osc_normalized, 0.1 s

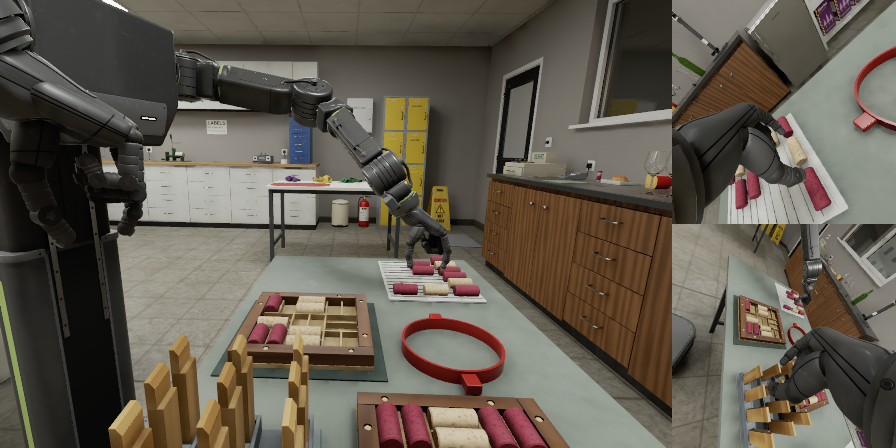R 452 -300 242, 0 0 -100, 34 94 0, 15, tips 12 20 104, 13 60 105, 5 36 62, -9 34 55, -18 32 50. L 662 209 82, -1 0 -100, -95 -31 1, 36, tips 13 -6 105, 13 -72 105, 6 -37 62, -8 -34 56, -18 -33 50. Base. Camera 709 -477 301, -33 92 -21, 94 34 2

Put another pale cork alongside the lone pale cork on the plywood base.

[0.000, 0.000, 0.000, 0.000, 0.000, 0.000, 0.62, 0.000, 0.000, 0.000, 0.000, 0.000, 0.000, 0.000, 0.000, 0.000, 0.000, 0.000, 0.000, 0.000, 0.000, 0.000, 0.009, 0.009, -0.027, 0.000, 0.000, 0.000, 0.10, 0.000, 0.000, 0.000, 0.000, 0.000, 0.000, 0.000, 0.000, 0.000, 0.000, 0.000, 0.000, 0.000, 0.000, 0.000, 0.000, 0.000, 0.000]
